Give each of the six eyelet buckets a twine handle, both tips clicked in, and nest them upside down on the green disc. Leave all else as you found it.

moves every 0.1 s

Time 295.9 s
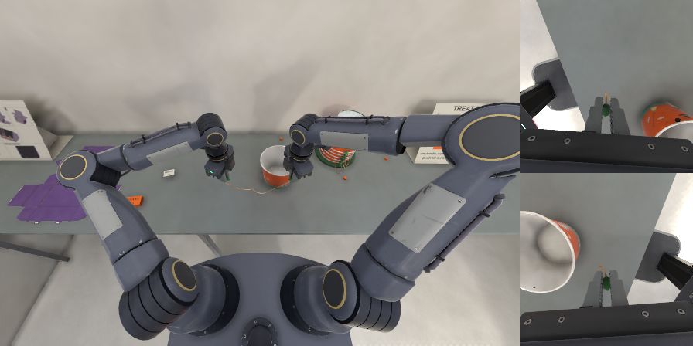C554 R532641344500600500534500406010e583547296 L469641343500600500534500594010e397592315 E500554

hold
R518509508500507500500 L511507510500495500500
R535519517500514500500 L523515522500490500500
R545524522500518500500 L530519528500488500500
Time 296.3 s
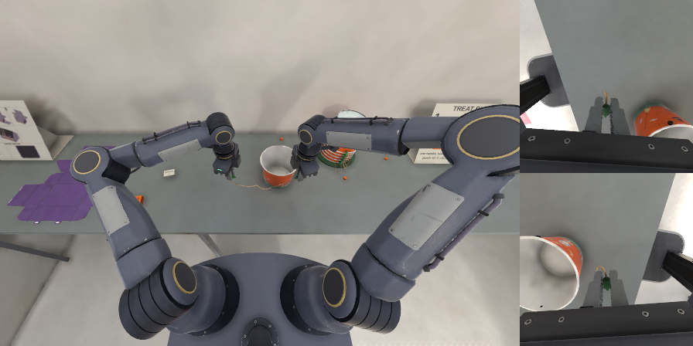C554 R541646348500600500522500403010e585548297 L475645349500600499526501597010e402593319 E500554

R544523522500518500500 L530519529501487500500e530512523
R537521524501515500500 L528518527501487500500e529515521
R529519528501512500500 L528518528501487500500
R516515535500507499500 L528519529501487500500
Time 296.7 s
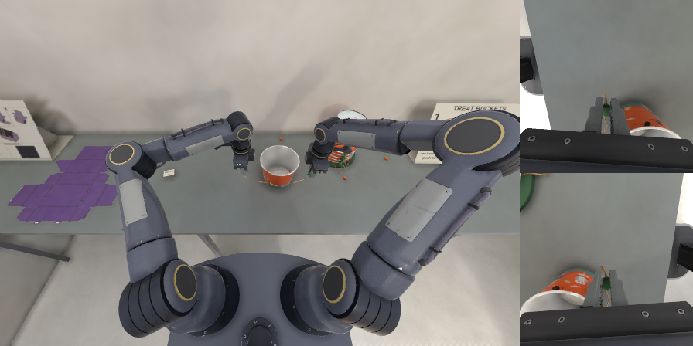C554 R555655359500600500502500400010e589554301 L487653361499600500507500600010e414598328 E500554

R505511537 L526518526501488499500
R499506525 L516511516
R499501509501500500500 L506503505501497500500
hold
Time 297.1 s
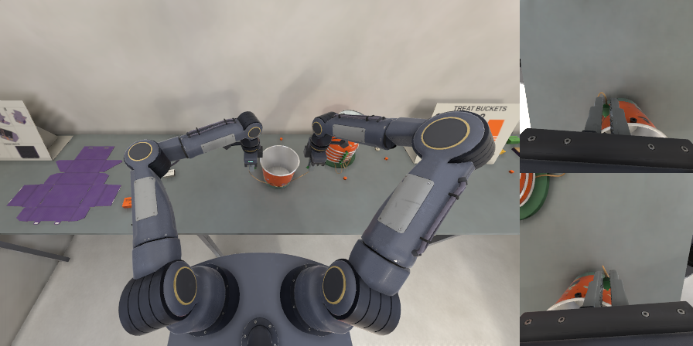C554 R555657368500600500501500400010e588560308 L493657367500600500498500600010e423600331 E500554

L499498498500500500500
hold
hold
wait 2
R499499498
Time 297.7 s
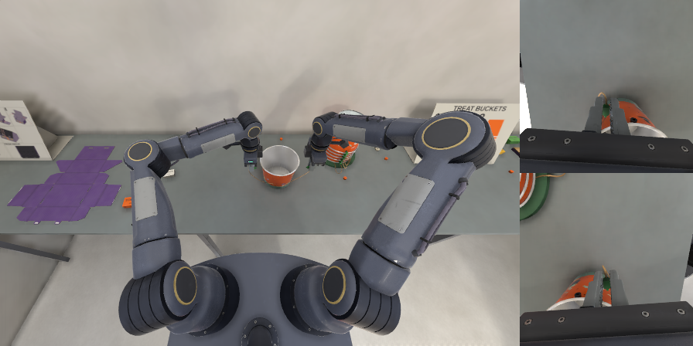C554 R555657368500600500502500400010e588560308 L493657367500600500499500600010e423600331 E500554

L499499499
R499498499
hold
R499499499
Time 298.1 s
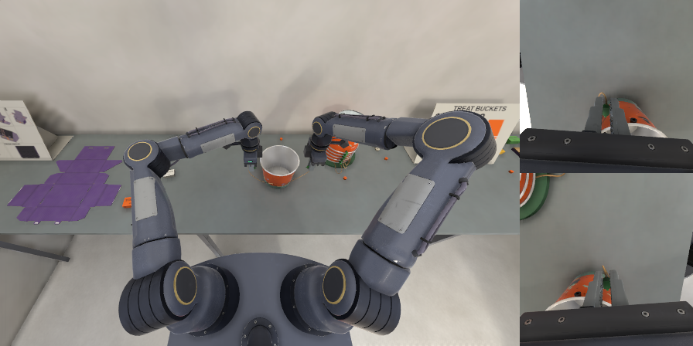C554 R555657368500600500502500400010e588559308 L492657367500600500499500600010e423600331 E500554

hold
R499501506 L500501506
R499504519500499500500 L500504517500499500500e508509504
R498507529500498500500 L500507526500498500500
R497508533500497500500 L500509529500497500500
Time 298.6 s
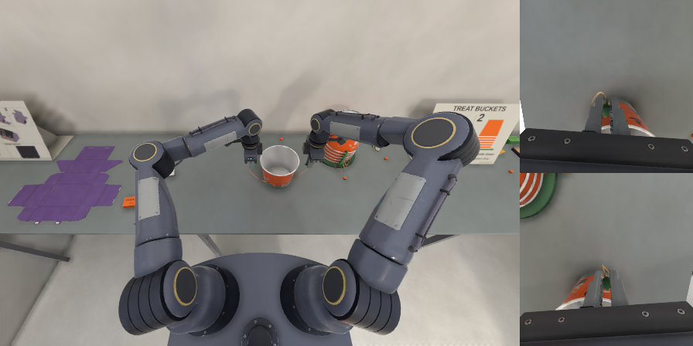C554 R554659375500600499503499400010e586564313 L492659373500600499497501600010e425602333 E500554

R496507526 L502507523
R493506514 L506505511501499500500
R493503504 L506503502
R496501500
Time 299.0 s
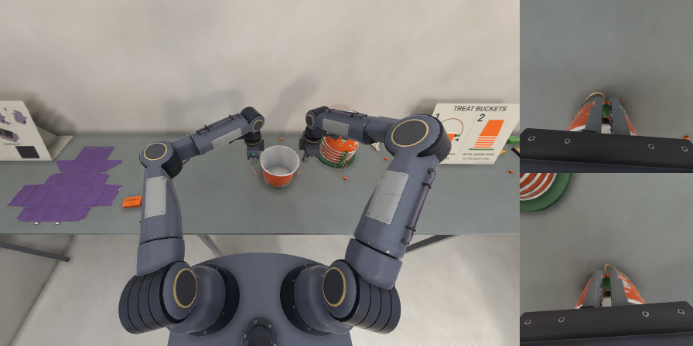C554 R552662382500600499505499400010e583569318 L494661379500600500495500600010e430604334 E500554

hold
hold
L500499499
hold
R500498497 L500499500
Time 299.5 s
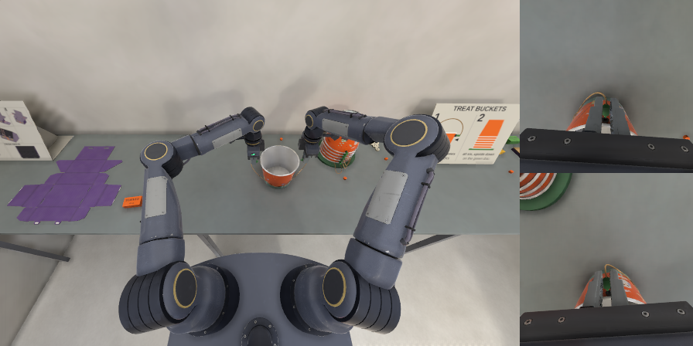C554 R552662382500600500505500400010e583569318 L494661379500600500495500600010e430604334 E500554

R501498497
hold
hold
hold
R497500499 L503500498
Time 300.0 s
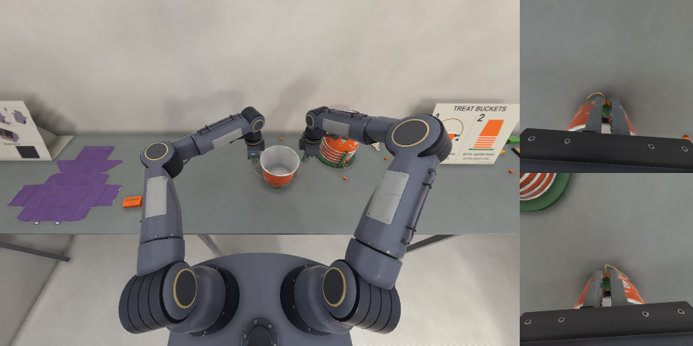C554 R552661382500600500505500400010e583569318 L495661380500600500495500600010e431604334 E500554

R494500498 L505500498
R494500498 L505500498
R495500499 L503499499
R497500499 L503499499
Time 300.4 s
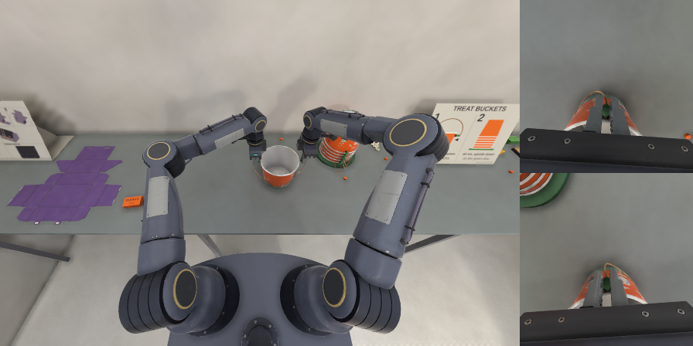C554 R550662381500600500505500400010e582569318 L496662379500600500495500600010e432604334 E500554

R497499499
R497500499 L503500499
L502501499
R497501499 L502502499
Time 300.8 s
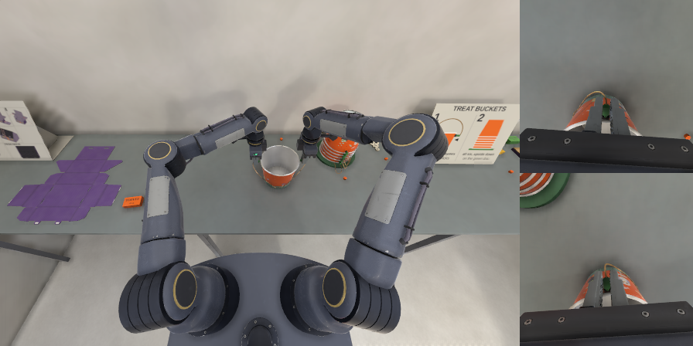C554 R550662382501600500504500400010e582569319 L496662380499600500495500600010e433603335 E500554

R497502499
R497502498 L503502499
hold
R496501498 L503501498
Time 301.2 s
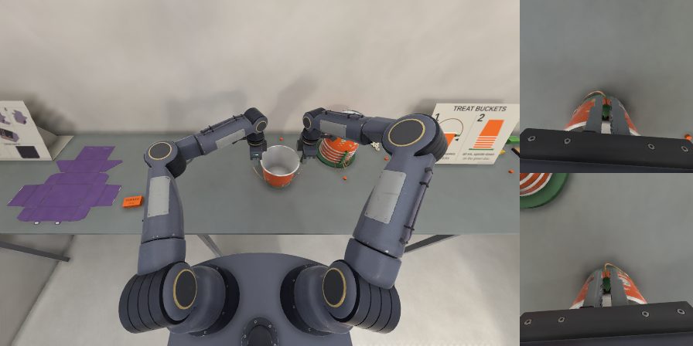C554 R550663381501600500504500400010e582569319 L497663380499600500495500600010e433604335 E500554

hold
R494499499 L504500498
R493499499 L505500498
R492499498 L507500498
R491499498 L508499499
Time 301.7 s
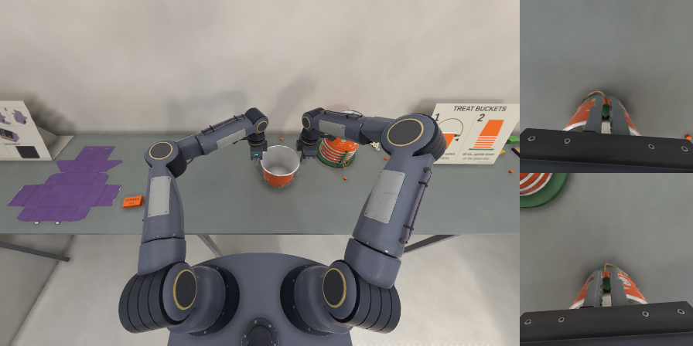C554 R550663381501600500504500400010e582569319 L497663380499600500495500600010e433604335 E500554

R490499498 L508499499
R489499499 L509500498
R490499499 L508500498
R489499499 L509500498e504507501
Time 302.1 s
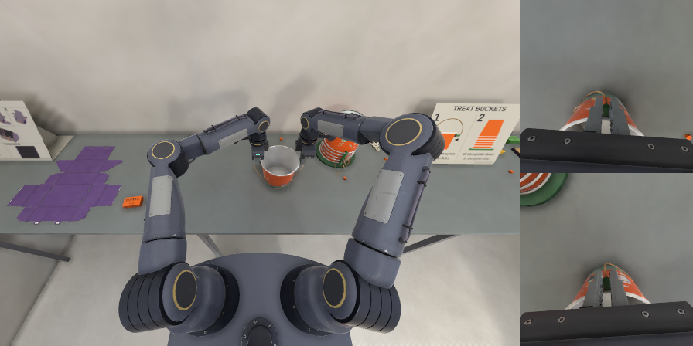C554 R549663381502600500504499400010e581569319 L498662380498600500495500600010e435603335 E500554

R489499498 Le504505501
R490499498 L508500498
R493499498 L504500498
R497499499 L501500497
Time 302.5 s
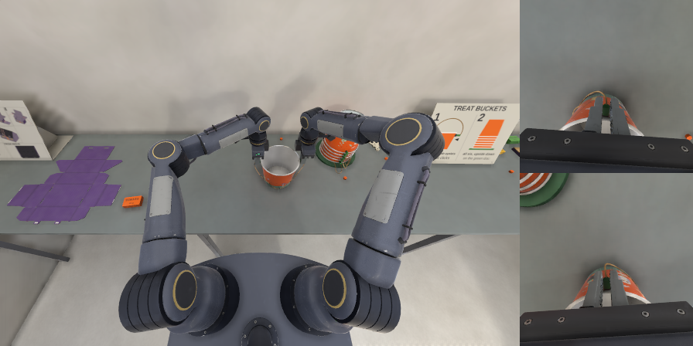C554 R549662381502600500504500400010e581569319 L498662380498600500495500600010e435604335 E500554

R499499499 L498500497
R501499499 L497500498
hold
hold
